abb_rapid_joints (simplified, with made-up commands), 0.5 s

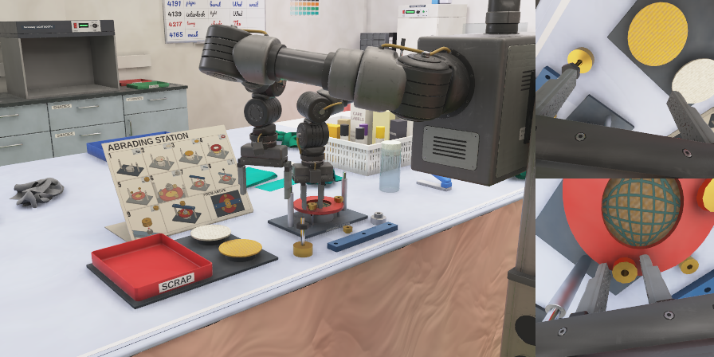R joints 85 -9 -110 58 -71 6 13, 563 13 75, 0 0 -100, -57 -82 0, 37. L joints 102 31 -113 103 -71 6 98, 519 234 172, 0 0 -100, 90 44 0, 110. Torso joints 788. Base. Camera -500 1137 596, 72 -64 -28, -67 -74 -2
T_ROB_R: MoveAbsJ [85.1,-8.6,-109.7,57.9,-71.2,5.7,13.0], v10, fine, tool0;
T_ROB_R: g_MoveTo 36.5;
T_ROB_L: MoveAbsJ [101.7,30.6,-113.5,103.3,-70.6,6.1,97.8], v10, fine, tool0;
T_ROB_L: g_MoveTo 110.0;
Set_torso [787.7];
Set_base [0.0,0.0,0.0];

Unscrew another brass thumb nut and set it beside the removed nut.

T_ROB_R: MoveAbsJ [84.8,-8.8,-109.2,57.3,-71.7,5.2,81.3], v10, fine, tool0;
T_ROB_L: MoveAbsJ [101.6,30.6,-113.5,103.2,-70.5,6.0,97.8], v10, fine, tool0;
Set_torso [789.0];
